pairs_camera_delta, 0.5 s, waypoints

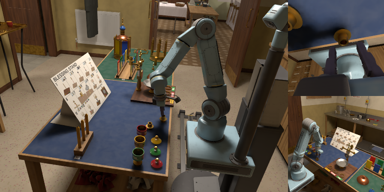R 100 90 1226, 14 88 45, 14 -47 87, 39. Base. Camera 731, 6 -88 -48

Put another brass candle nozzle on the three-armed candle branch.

position x=+6 y=+27 z=+19 rotation rx=+0.0 ry=+0.2 rz=-0.4 | base forward=+0 left=+0 turn_left=+0.0
